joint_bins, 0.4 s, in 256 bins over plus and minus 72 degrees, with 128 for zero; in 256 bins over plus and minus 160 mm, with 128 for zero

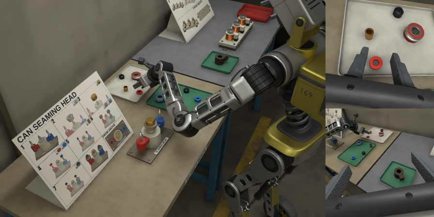R joints 4 59 34 124 -65 75 -31, 373 -266 323, 50 80 -34, 86 -50 9, 110. L joints 32 40 -29 95 -159 68 40, 597 324 59, 71 14 -69, 20 -98 0, 41. Torso joints 436. Base. Camera -478 1060 1004, 59 -48 -65, -64 -77 -1

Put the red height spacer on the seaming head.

128 128 128 128 128 128 128 255 126 128 121 122 122 121 137 96 128 128 128 128
